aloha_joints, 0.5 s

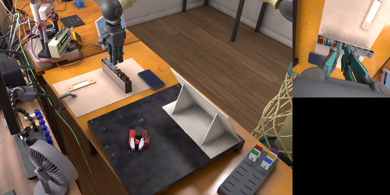R joints 150 76 15 95 -79 -73 12, 631 -692 139, 0 0 -100, -5 -100 0, 12. Torso joints 607. Base. Camera 1157 195 824, -46 -59 -67, -78 62 -1
[2.619, 1.324, 0.256, 1.664, -1.378, -1.276, 0.215, 0.11, 0.607, 0.000, 0.000, 0.000]

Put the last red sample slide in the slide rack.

[2.605, 1.201, 0.297, 1.770, -1.311, -1.259, 0.451, 0.11, 0.606, 0.000, 0.000, 0.000]
